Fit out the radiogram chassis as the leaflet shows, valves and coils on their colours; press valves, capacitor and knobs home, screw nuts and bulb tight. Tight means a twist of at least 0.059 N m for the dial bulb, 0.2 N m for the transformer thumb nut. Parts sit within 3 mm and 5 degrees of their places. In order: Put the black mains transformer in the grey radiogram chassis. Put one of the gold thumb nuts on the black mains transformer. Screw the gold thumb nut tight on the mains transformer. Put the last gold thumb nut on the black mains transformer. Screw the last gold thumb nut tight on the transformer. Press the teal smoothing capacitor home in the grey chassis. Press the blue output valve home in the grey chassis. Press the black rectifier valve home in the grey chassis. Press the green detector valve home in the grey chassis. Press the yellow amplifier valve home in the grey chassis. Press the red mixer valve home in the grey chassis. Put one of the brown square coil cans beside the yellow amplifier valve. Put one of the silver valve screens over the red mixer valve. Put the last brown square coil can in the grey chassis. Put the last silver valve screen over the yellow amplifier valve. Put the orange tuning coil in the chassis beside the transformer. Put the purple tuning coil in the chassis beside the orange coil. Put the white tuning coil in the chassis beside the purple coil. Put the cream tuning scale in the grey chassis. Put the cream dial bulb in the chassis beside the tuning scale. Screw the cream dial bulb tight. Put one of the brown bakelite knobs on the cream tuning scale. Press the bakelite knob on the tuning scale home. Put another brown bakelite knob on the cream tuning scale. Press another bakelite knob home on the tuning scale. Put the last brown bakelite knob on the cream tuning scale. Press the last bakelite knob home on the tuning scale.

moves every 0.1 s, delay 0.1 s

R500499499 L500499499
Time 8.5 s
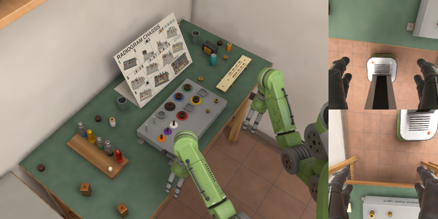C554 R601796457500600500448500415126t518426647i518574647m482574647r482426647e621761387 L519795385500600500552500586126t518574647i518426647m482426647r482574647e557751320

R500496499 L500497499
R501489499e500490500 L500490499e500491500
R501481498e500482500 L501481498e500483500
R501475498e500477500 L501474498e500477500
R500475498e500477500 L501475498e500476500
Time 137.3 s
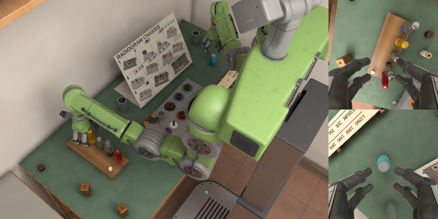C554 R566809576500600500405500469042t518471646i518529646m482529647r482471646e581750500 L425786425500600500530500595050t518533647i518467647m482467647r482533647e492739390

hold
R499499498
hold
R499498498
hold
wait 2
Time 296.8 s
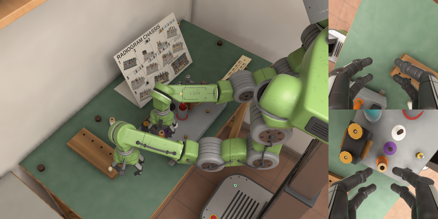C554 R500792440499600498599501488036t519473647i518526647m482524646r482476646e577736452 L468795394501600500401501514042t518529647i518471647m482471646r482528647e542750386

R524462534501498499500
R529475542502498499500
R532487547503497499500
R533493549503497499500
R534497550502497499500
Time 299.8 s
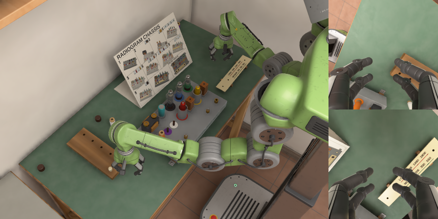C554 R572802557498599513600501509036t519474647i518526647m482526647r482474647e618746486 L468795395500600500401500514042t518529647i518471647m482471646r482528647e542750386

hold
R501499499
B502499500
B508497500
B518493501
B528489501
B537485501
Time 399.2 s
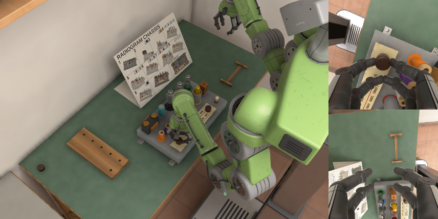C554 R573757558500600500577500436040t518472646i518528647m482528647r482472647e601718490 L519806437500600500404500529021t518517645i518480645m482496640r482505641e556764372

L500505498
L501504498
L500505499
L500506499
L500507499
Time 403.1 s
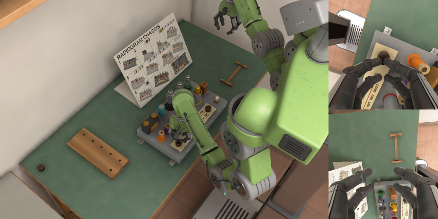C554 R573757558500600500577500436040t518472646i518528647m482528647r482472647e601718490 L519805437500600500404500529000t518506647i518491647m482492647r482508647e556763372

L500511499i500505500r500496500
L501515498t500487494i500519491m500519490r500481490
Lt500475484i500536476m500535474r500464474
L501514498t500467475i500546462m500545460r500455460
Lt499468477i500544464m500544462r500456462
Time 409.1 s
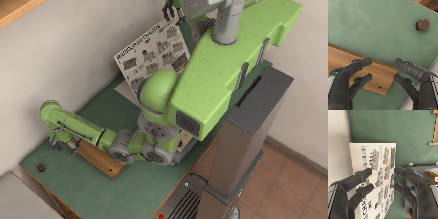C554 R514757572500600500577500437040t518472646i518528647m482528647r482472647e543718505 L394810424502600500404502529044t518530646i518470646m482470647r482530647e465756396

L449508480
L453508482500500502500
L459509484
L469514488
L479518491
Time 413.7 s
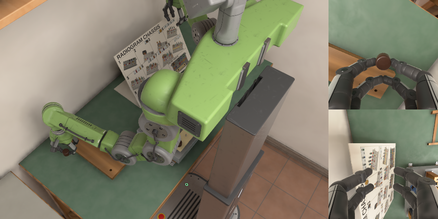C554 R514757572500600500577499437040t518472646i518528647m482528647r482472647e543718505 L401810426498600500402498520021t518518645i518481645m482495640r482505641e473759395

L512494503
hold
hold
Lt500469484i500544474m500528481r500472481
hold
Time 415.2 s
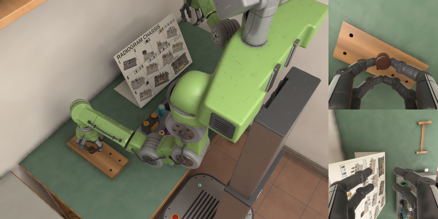C554 R542757571500600500577500436040t518472646i518528647m482528647r482472647e574718503 L433808427500600500402500519021t519518645i518481645m482495641r482505641e505759394

B446462499
B450465499
B456469500
B464475500
B474482500
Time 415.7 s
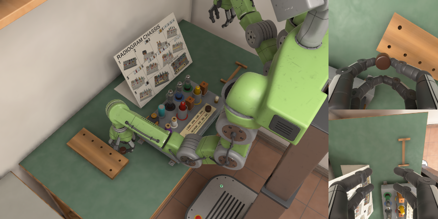C554 R574757570500600500577500436040t518472646i518528647m482528647r482472647e603718502 L464808426500600500402500519021t519518645i518481645m482495641r482505641e534759393

B485490499
hold
hold
hold
hold
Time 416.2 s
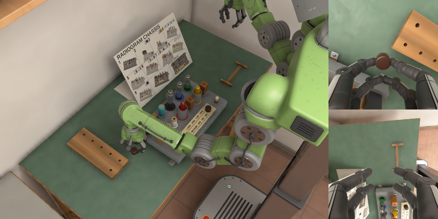C554 R579757570500600500577500436040t518472646i518528647m482528647r482472647e608719502 L470809426500600500402500519021t519518645i518481645m482495641r482505641e538759393

hold
hold
hold
hold
hold
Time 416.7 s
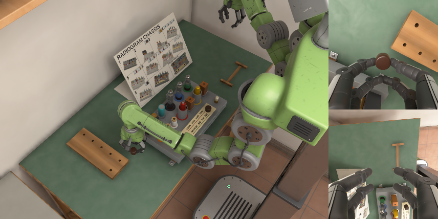C554 R581757570500600500577500436040t518472646i518528647m482528647r482472647e608718502 L470808426500600500402500519021t519518645i518481645m482495641r482505641e539759393

hold
L502480502
L507460507500499500500
L514453518
L521463528500498500500t499472486i501543475r500474483
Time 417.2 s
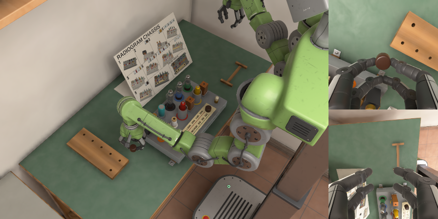C554 R579757570500600500577499436040t518472646i518528647m482528647r482472647e608718502 L471799428500600500402499518021t519518645i518481645m482495641r482505641e538755395

L526476537500497499500i501543475
L530487541500496499500i501543475
L537495539500496499500i501542475
L544499532500496499500i501542475
L550502519500496499500
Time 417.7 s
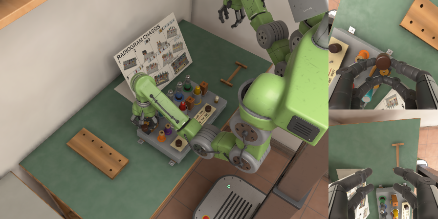C554 R580757570500600500577499436040t518472646i518528647m482528647r482472647e608718502 L486790447500600500401500513021t518518645i518481645m482495641r482505641e543753400

L554505508501496500500
L556508498501496500500
L555509493500496499500
L549510491
L542511492500498499500
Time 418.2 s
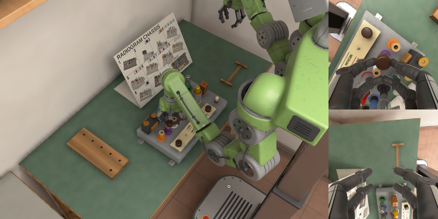C554 R580757570500600500577500436040t518472646i518528647m482528647r482472647e608718502 L513793450499600500400499505021t518518645i518481645m482495641r482505641e558758391

L532517493500498499500
L523522495
L513521497500499499500
L506515498
L502508498
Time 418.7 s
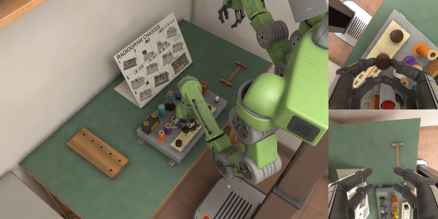C554 R580757570500600500577499436040t518472646i518528647m482528647r482472647e608718502 L526802449500600500400500503021t518518645i518481645m482495641r482505641e563765385

hold
hold
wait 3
L499500498
hold
hold
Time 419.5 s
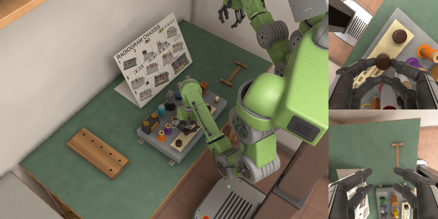C554 R580757570500600500577500436040t518472646i518528647m482528647r482472647e608718502 L526804448500600500400500503021t518518645i518481645m482495641r482505641e563765385

hold
L501502499
L501504498501500500500
L500506498
L500507498502500500500
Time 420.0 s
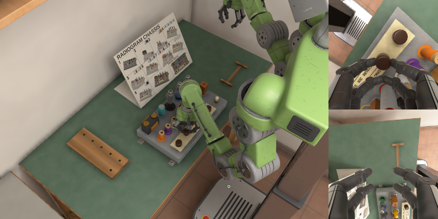C554 R580757570500600500577500436040t518472646i518528647m482528647r482472647e608718502 L526805448500600500400500503021t518518645i518481645m482495641r482505641e563766384

L500507498501500500500
L501505498
L500504499
L500505499
L500506499
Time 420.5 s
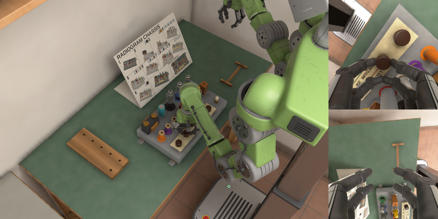C554 R580757570500600500577500436040t518472646i518528647m482528647r482472647e608718502 L526808448500600501400500503021t518518645i518481645m482495641r482505641e564767383

L501507499
hold
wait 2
L500502498t500478490i500534483m500520488r500480488
Lt500492498i500513496m500507497r500493497
Lt500501500i500500501m500500501r500500501
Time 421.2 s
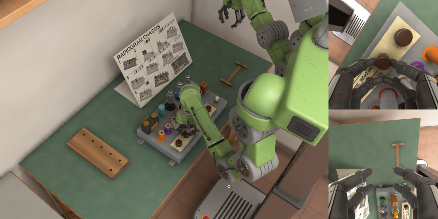C554 R580757570500600500577500436040t518472646i518528647m482528647r482472647e608718502 L526810448500600501400500503022t518519645i518480646m482495641r482505641e564768383

Lt500501500i500499500m500499500r500501500
Lt500501499i500499499m500499499r500501499
Lt500502500i500498500m500499499r500501499
Lt500504500i500497500m500497500r500503500
L501498499i500496500
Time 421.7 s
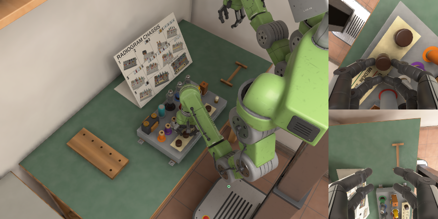C554 R580757570500600500577500436040t518472646i518528647m482528647r482472647e608718502 L526810448500600501400500503028t518522645i518478645m482492641r482508641e564768383

L501490499t500503500
L500482499t500501500i500498501m500496501r500504501
L500481498t500499501i500500501m500490503r500510503
L501486498t500500501m500488504r500512504
L501493498m500490503r500511503
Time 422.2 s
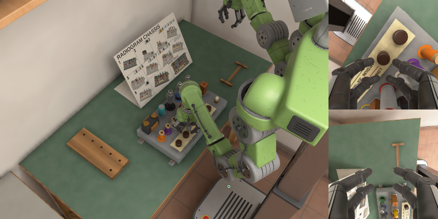C554 R580757570500600500577500436040t518472646i518528647m482528647r482472647e608718502 L526804448500600501400500503033t518524646i518475646m482484644r482516644e564766384

L500497499m500493502r500507502
hold
hold
Lt501498500i500502500m500502500r500498500
L500499499t501496500i500504500m500504500r500496500
Li500504500r500496500
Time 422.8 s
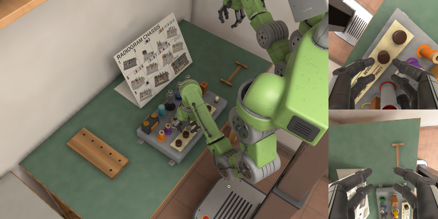C554 R580757570500600500577500436040t518472646i518528647m482528647r482472647e608718502 L526803448500600501400500503030t519523646i518477646m482477646r482523646e563765384

L500500498t500496500i500504500m500504500r500496500
L500501498t500496500i500504500m500504500r500496500
L500501499i500504500m500504500r500496500
L500501499t500496500i500504500m500504500r500496500
L500501499t500496500i500504500m500504500r500496500
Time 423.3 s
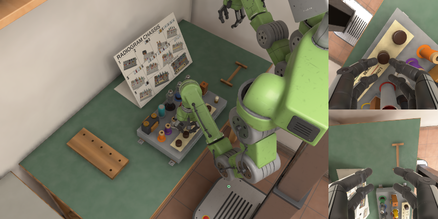C554 R580757570500600500577500436040t518472646i518528647m482528647r482472647e608718502 L526804448500600501400500503018t519517646i518483646m482483646r482517646e563765384

L500501499i500504500m500504500r500496500
L500501499t500496500i500504500m500504500r500496500
L501505499i500504500m500504500r500496500
L501508498t500496500i500504500m500504500r500496500
L500511498t500496500i500505500m500504500r500496500
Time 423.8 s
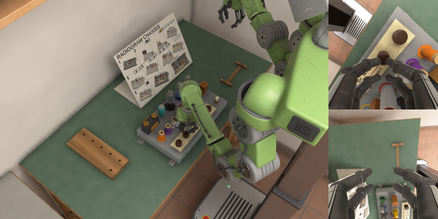C554 R580757570500600500577500436040t518472646i518528647m482528647r482472647e608718502 L526805448500600501400500503008t519512646i518488646m482489646r482511646e563766384

L500514498m500504500r500496500
Lt500495500m500504500r500496500
Li500504501m500504500r500495500
Lm500504500
L500514498t499494500
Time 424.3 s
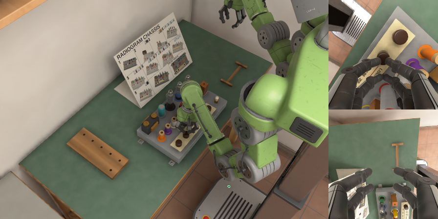C554 R580757569500600500577500436040t518472646i518528647m482528647r482472647e608719502 L526805448499600501400499503006t519510647i518488646m482493647r482507647e563766385

Li500500501
L503511498501501499500t499502499i500501500m500496499r500505499
L511499500501504499500t499509499i500496500m500490499r500510499
L521483504501508499500t499516499i500488501m500485500r500515500
L531470510501512499500t499520498i500482500m500482500r500518500
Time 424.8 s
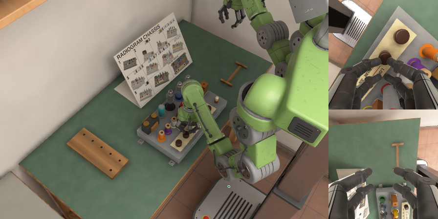C554 R579757570500600500577499436040t518472646i518528647m482528647r482472647e608719502 L529803449499600500400499508019t518518646i518484646m482485647r482515647e564765384

R502498498 L538465512501514499500t500517500i500482500m500482500r500518500
L542467511501515499500t500514501i500483500m500481500r500518500
L542469512500516499500t500513501i500483500m500481500r500518500
L539471512500516499500t500513500i500485500m500484500r500516500
L536473512500514499500
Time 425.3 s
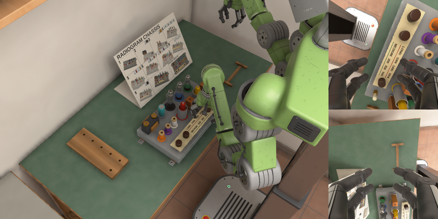C554 R580757570500600500577500436040t518472646i518528647m482528647r482472647e608718502 L549787456499600500406499534071t518544647i518457647m482457647r482542647e564753386

L530476510500512499500t500504500
L525481508500510499500
L519486504500507500500
L513490502500505500500
L507495500
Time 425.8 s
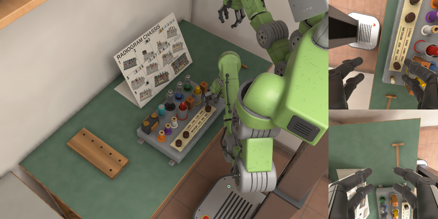C554 R580757570500600500577499436040t518472646i518528647m482528647r482472647e608718502 L561778461499600500413499548079t518548647i518453647m482453647r482547647e565743389

hold
hold
hold
hold
hold
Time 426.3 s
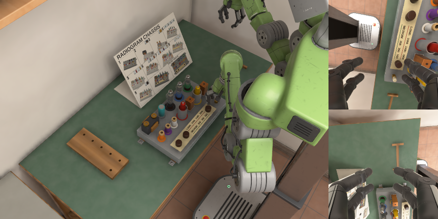C554 R580757570500600500577499436040t518472646i518528647m482528647r482472647e608718502 L561778461500600500413500549079t518548647i518453647m482453647r482547647e565743389

hold
hold
hold
hold
hold
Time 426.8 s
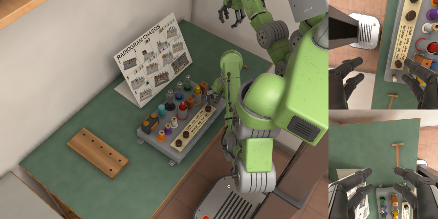C554 R580757570500600500577500436040t518472646i518528647m482528647r482472647e608718502 L561778461500600500413500549079t518548647i518453647m482453647r482547647e565743389

hold
hold
hold
hold
hold
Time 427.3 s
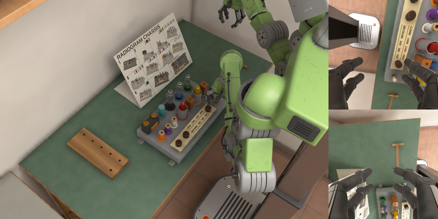C554 R580757570500600500577500436040t518472646i518528647m482528647r482472647e608718502 L561778461500600500413500549079t518548647i518453647m482453647r482547647e565743389

done
